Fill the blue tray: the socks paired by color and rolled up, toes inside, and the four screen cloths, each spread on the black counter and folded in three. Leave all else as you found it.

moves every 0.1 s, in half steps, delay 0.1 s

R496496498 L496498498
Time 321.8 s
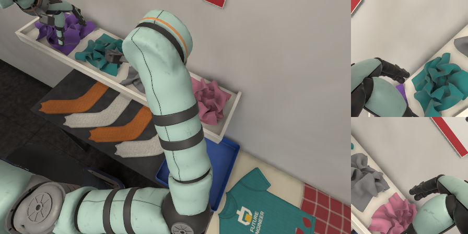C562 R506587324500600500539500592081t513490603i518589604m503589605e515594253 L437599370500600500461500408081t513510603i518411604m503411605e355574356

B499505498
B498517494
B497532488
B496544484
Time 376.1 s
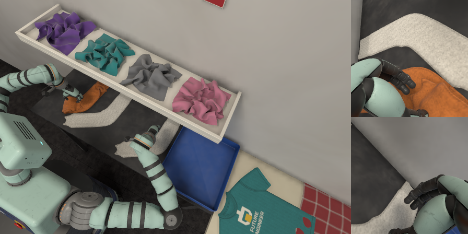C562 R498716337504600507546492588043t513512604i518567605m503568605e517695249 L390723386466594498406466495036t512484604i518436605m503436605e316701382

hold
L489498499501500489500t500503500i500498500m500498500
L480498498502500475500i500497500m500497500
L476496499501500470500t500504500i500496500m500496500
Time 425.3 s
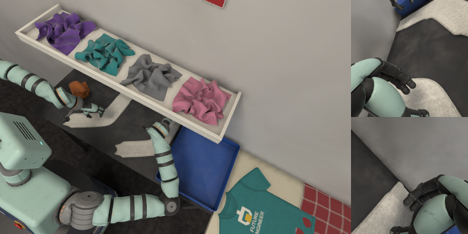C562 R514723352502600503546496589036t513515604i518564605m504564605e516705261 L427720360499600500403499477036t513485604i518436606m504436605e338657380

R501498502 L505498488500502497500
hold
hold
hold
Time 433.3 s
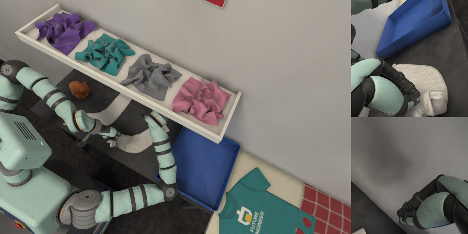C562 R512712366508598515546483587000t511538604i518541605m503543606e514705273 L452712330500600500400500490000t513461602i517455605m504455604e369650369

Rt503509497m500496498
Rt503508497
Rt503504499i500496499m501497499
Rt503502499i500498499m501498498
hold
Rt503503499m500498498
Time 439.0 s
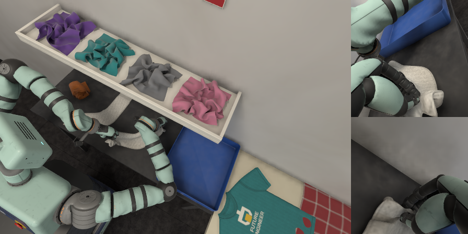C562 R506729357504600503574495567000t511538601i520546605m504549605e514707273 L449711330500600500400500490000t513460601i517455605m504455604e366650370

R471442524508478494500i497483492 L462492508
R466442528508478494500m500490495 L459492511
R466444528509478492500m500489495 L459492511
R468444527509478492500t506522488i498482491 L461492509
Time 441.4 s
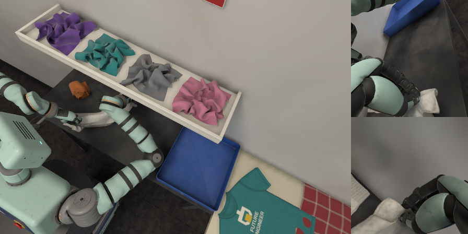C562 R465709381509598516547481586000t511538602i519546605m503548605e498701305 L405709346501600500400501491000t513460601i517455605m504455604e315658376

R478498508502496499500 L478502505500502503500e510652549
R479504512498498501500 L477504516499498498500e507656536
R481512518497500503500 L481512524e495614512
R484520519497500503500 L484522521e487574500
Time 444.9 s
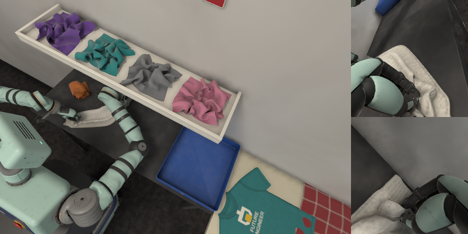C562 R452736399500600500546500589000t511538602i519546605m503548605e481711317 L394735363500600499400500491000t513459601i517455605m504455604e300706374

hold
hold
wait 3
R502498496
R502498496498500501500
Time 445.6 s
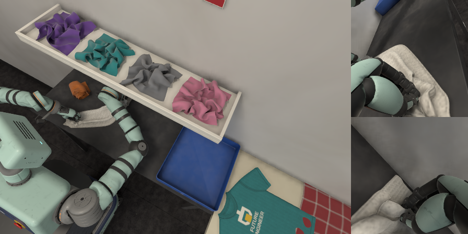C562 R452736399500600500546499589000t511538602i519546605m503548605e482711317 L394736363500600499400500491000t512459601i517455605m504455604e300707374

hold
hold
Le504514499
Le516550494
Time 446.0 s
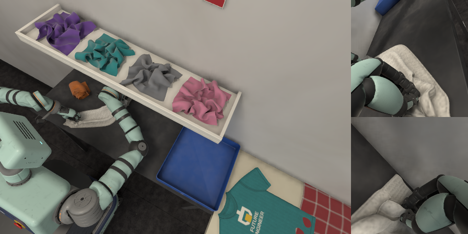C562 R452736399500600500546500589000t511538602i519546605m503548605e481711317 L394736363500600499400500491000t512459601i517455605m504455604e300707374

Le528584487
Le537596482
Le546594477
Le553590473
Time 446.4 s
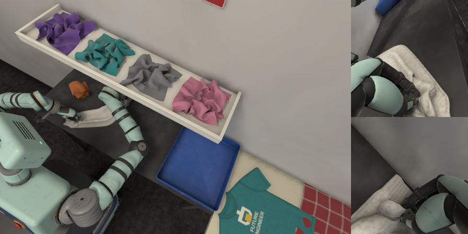C562 R452736399500600500546500589000t511538602i519546605m503548605e481711317 L394735363501600499400501491000t512459601i517455605m504455604e304722372

R500492494502500499500 L502494496e554572478
R506476485504500499500 L505476488e541522502
R510458478506500498500 L509458479e527474529
R515450474507500496500 L510452478e521454537
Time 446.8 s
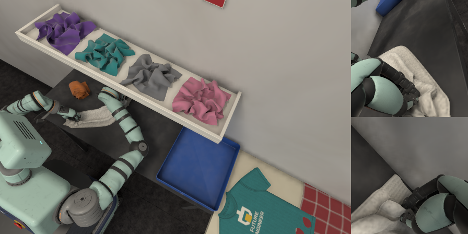C562 R453734398500600501546499589000t511538602i519546605m503548605e483711317 L394734362501600499400501491000t512459601i517455605m504455604e314735368

R512452474507500496500 L511452475e521452534
R512452477505500496500 L509452477e521450532
R513452476505500496500 L510454478500500500500e522452529
R512456474507500496500 L512458477e526456525
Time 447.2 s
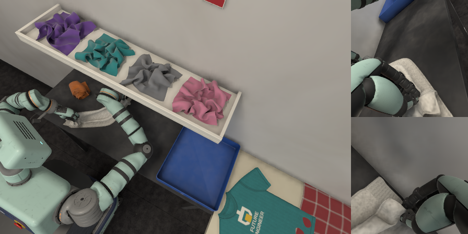C562 R456724393503600506546493588000t511538602i519546605m503548605e487707314 L396724357500600500400500491000t512459601i517455605m504455604e318724376

R514460473507500496500 L513460476e528460521
R514464473506500498500 L515462474
R512464474506500498500 L515462474
R514464473506500495500 L515462474
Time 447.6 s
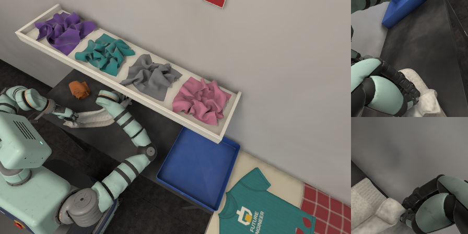C562 R459715388506599512546487588000t511538602i519546605m503548605e492704311 L399715352500600500400500491000t512459601i517455605m504455604e324713382

R511470475505500496500 L512468477
R507492486 L506492485e520506502
R503512495497500503500 L501514492e524550491
R500522497494500502500 L499524496500500503500e558600475
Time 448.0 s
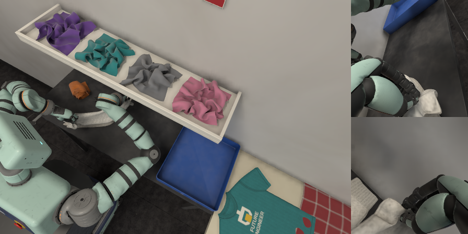C562 R461711383508598515546483587000t511538602i519546605m503548605e495702308 L402710348500600500400500491000t512459601i517455605m504455604e329706384

R497522500496500501500 L498524501500500500500e579628454
R492526509494500502500 L496524511e550612450
R487526519494500502500 L488526520
R500492494502500499500 L498498504
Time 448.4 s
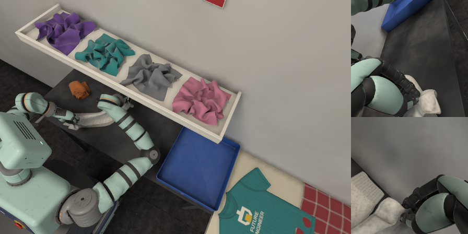C562 R461716384506599511546487588000t511538602i519546605m503548605e494705309 L401715348501600499400501491000t512459601i517455605m504455604e340725378

hold
L497496500502500499500
L497496500
hold
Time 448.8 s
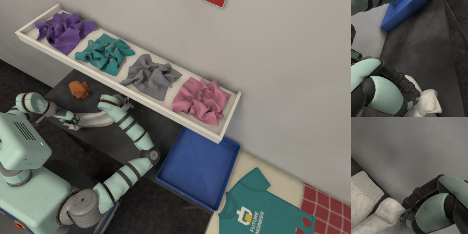C562 R461716384507599512546486588000t511538602i519546605m503548605e495705308 L401715349500600500400500491000t512459601i517455605m504455604e340725379

hold
hold
hold
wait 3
Le490498501
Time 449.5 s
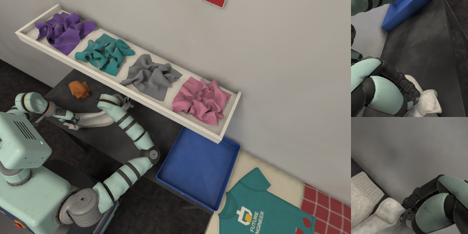C562 R461716384507599512546486588000t511538602i519546605m503548605e495704308 L401715349501600500400501491000t512459601i517455605m504455604e340725379

Le478486505
Le477484506
hold
hold
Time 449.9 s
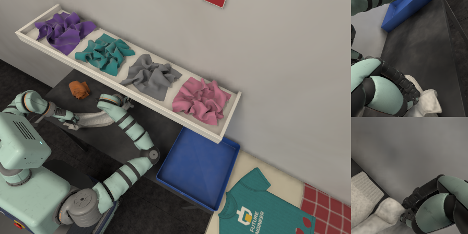C562 R461716384507599512546486588000t511538602i519546605m503548605e495704308 L401715349501600500400501491000t512459601i517455605m504455604e336721380

hold
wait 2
L499498498
R500498503 L500498503 B498500500
R501498507 L502498509 B496498501
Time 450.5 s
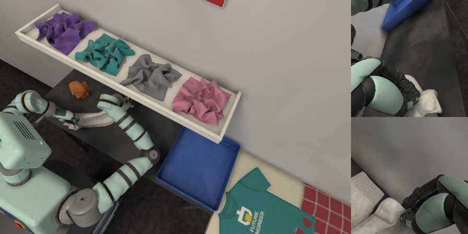C562 R461716384507599512546486588000t511538602i519546605m503548605e495704308 L401715349501600500400501491000t512459601i517455605m504455604e336721380

R501496510 L502496512 B493497501
R504494515 L504496515 B490497501
R505494519 L504496520 B489496501
R504496523 L502496524 B488495501
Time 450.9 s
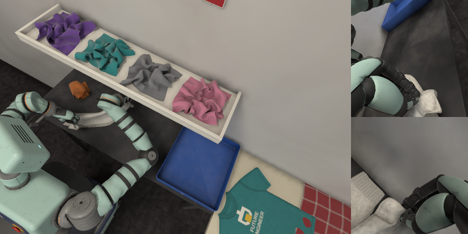C562 R461715384507599512545487588000t511538602i519546605m503548605e492704306 L401715349501600500400501490000t512459601i517455605m504455604e334723375

R505498525 L506498526e508520491 B486495501
R505498525 L505498525e511520491 B486495501
R504496520 L504496523 B487495501
R504496520 L505496522 B489496501
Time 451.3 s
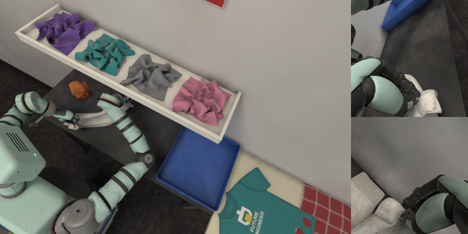C562 R461716384507599512545487588000t511538602i519546605m503548605e489704303 L401715349501600500400501490000t512459601i517455605m504455604e334726367

R503496519 L504498517 B490496501
R502498514 L502498514 B492497500
R502498506 L501498507 B495498500
R501496502 L500498503
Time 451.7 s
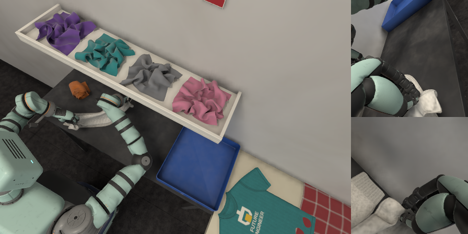C562 R461716384507599512545487588000t511538602i519546605m503548605e486703301 L401715349501600500400501490000t512459601i517455605m504455604e334726363

R500498500500502500500
L500496500
hold
hold
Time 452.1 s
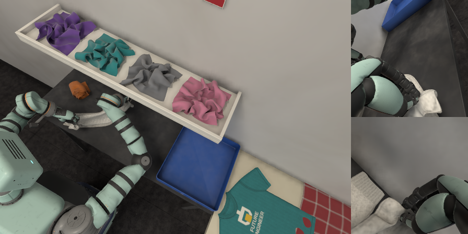C562 R461716384507599512546487588000t511538602i519546605m503548605e486703301 L401715349501600500401501490000t512459601i517455605m504455604e334726363

hold
hold
hold
Le491496502
Le466470513
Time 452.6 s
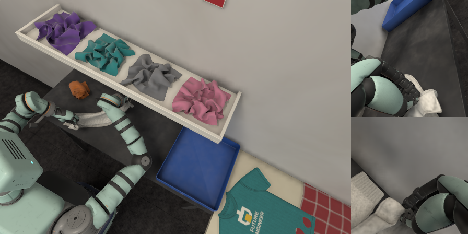C562 R461716384507599512546487588000t511538602i519546605m503548605e486703301 L401715349501600500401501490000t512459601i517455605m504455604e333726364

Le443444519
Le435428518
Le435420513
Le441412508
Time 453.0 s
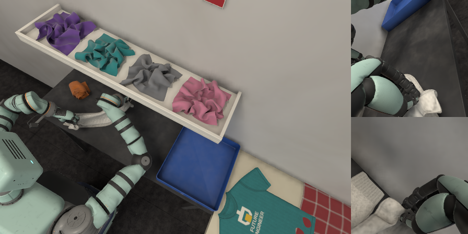C562 R461716384507599512546487588000t511538602i519546605m503548605e486703301 L401715349500600500401500490000t512459601i517455605m504455604e323714367

L500496497e446408501
Le454408495
Le463408490
Le473412486
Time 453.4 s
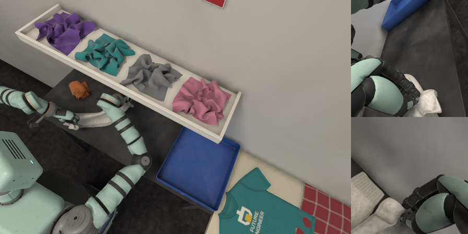C562 R461716384507599512546487588000t511538602i519546605m503548605e486703301 L401715349500600501401500490000t512459601i517455605m504455604e311694368

Le479418484
Le487446488
hold
hold
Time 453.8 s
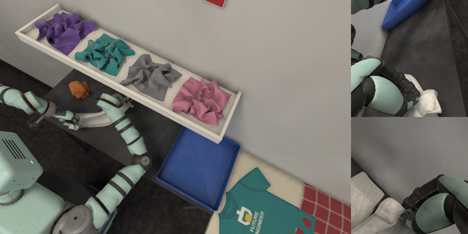C562 R461716384507599512546487588000t511538602i519546605m503548605e486703301 L401715349501600500401501490000t512459601i517455605m504455604e306676364

hold
hold
hold
R494508505498500501500 L494510505
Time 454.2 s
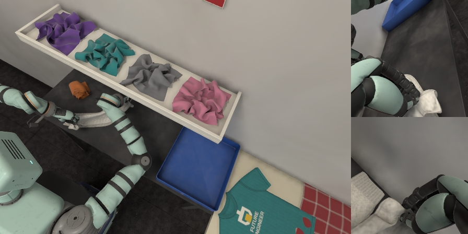C562 R461716384507599512546487588000t511538602i519546605m503548605e486703301 L401715349501600500401501490000t512459601i517455605m504455604e306676364

R489520515497500503500 L489524515
R487524519495500504500 L487530519500502503500
R485524520495500504500 L489530517
R487526522495500504500 L487528519
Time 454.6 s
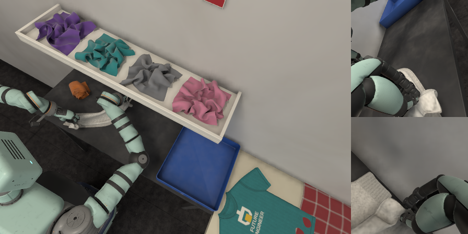C562 R458721388504600508546491588000t511538602i519546605m503548605e483704303 L399720353500600500400500491000t512459601i517455605m504455604e304679364

R485526523494500502500 L484526521
R484526524494500502500 L484526524
R484524524495500504500 L484528524
R488522520497500503500 L485524520
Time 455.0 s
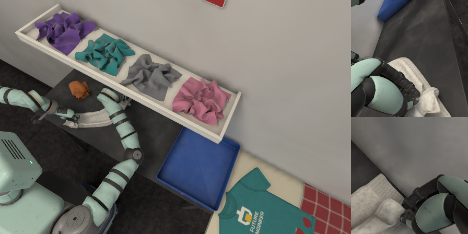C562 R454728394502600503546497589000t511538602i519546605m503548605e476705307 L395728359500600500400500491000t512459601i517455605m504455604e299683361

R491520518497500503500 L486520517
R491518518 L486518514
R492516515498500501500 L486518512
R495510507 L492510506
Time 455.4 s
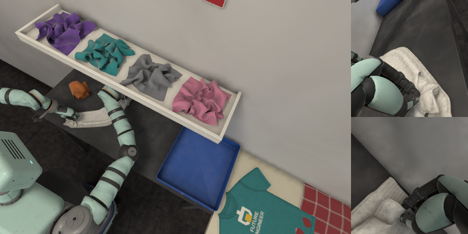C562 R453733398500600501546499589000t511538602i519546605m503548605e472705309 L392733362500600500400500491000t512459601i517455605m504455604e296684360

hold
hold
hold
R500500503 L496500498
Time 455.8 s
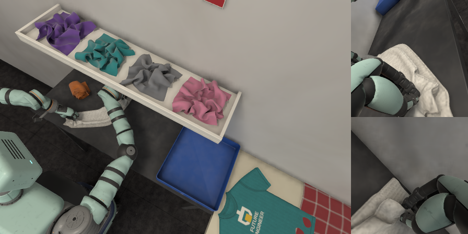C562 R452734399500600500546500589000t511538602i519546605m503548605e470705310 L392734363500600500400500491000t512459601i517455605m504455604e295684360

R498504507 L493504498
R498504507 L492506499
R501506507 L493506498
R501508504 L495508497
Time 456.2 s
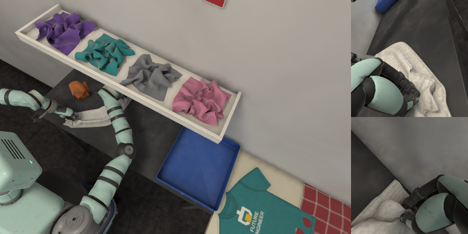C562 R452735401500600500546500589000t511538602i519546605m503548605e468705311 L390735363500600500400500491000t512459601i517455605m504455604e294684359

R500510500 L496510498
R500506500t504515493i498487494m501492497 L496506498t502496498i500507497m500502499
R502500499t503502500i498497499m501498499 L496500495t501505502i501500499m500497501
R502498499t502489502i499507500m501505500 L496498495t501514503i501493500m500492501
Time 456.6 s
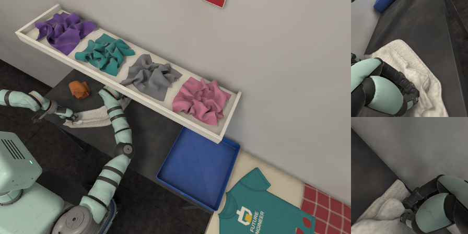C562 R452737402500600500546500589000t511538602i520546605m503548605e467705311 L389737363500600500400500491000t512460601i517455605m504455604e293685358

R503498500t502490503i498504501m500502500 L496498498t501512504i500495501m500494502
R503498500t503483502i498510500m500508500 L496498498t501515502i500489501m500491501
R502498499t502488502i499504500m500502500 L496496498t500506501i500494501m500496501
R502498499t502483501i500507500m500507500 L497496497t500511500i500489500m500490500
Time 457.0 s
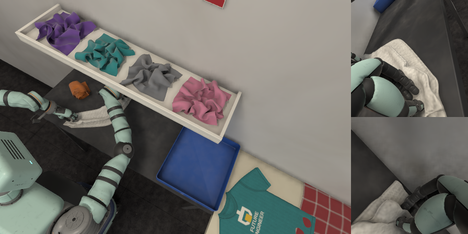C562 R452737403500600500546500589015t513526604i517554605m503554605e466704312 L388737363500600500400500491015t513474604i518446605m504447605e292684357

R503498500t501489501i500501500m500501500 L497498497t500504500i500494500m499495500
R503500500t500484500i500506500m500507500 L496498498t500507500i500490500m499490500
R502500499t500483499i500508500m500508500 Lt500507500i500488499m499489500
Rt500484499m500508500 Li500489499m500489500
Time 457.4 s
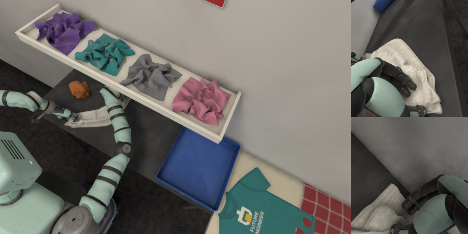C562 R453737404500600500546500589033t514514604i517559605m503560605e466704312 L387737363500600500400500491031t513481604i518436605m503438605e291684357

R500498497 L500498497m500492499
Rt499494499 Lm500496500
Rt499498500 Li500502501
Rt499501500 Li500504501m500500501
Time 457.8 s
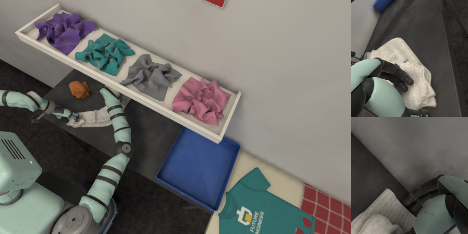C562 R453737404500600500546500589047t513505603i518564605m503564605e465704312 L387737363500600500400500491042t513485604i518429604m503431604e291684357

R502496496t499503501 L500496497i500506501m501502500
R500484494t500505501 L499486498i500505500m501503500
R500470494t499506501 L497474497i500505500m501503500
R499462493t500506501 L496468495i500502500m500504500
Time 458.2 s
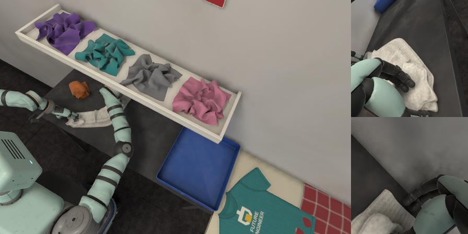C562 R453735404500600500546500589044t513508604i518564605m503565605e466703312 L386736363500600500400500491039t513485604i518435605m504433605e291683357

R501460489t500501500i500499500 L496468495t500499500i500502500m500501500
R513460468502500499500t500503500i500501500m500501500 L496468498
R526462444504500499500t500501500i500502500m500502500 L498466501t500494499i500504499m500501500
R537464432504500499500e570512462 L500466500t500499500i500501500m500503500
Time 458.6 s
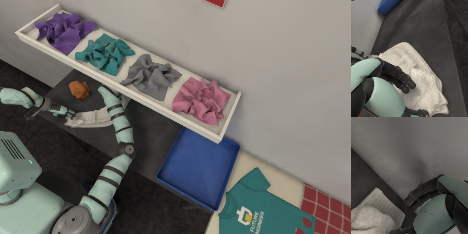C562 R455726398501600502546498589040t513512605i518565605m503565605e473703309 L385728363500600500400500491035t513484604i518438605m504435605e290679355

R539464431503500497500t500499500i500502500m500502500 L502466499t500495500i500503500m500502500
R536464431503500497500t500499500 L500466500t500501501i500500501
R533466433503500497500i500501500 L498468501t500499500i500501500
R521478456502500499500 L499478498t500501500i500499500m500502500
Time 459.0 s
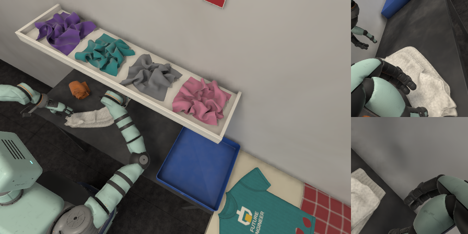C562 R463719383503600506546493588043t513511605i518566605m503567605e487704300 L385721364500600500400500491031t513482605i518439605m504437605e289677354

R507490484 L500490497t500501500
hold
hold
R521496466t500498500i500502500m500502500
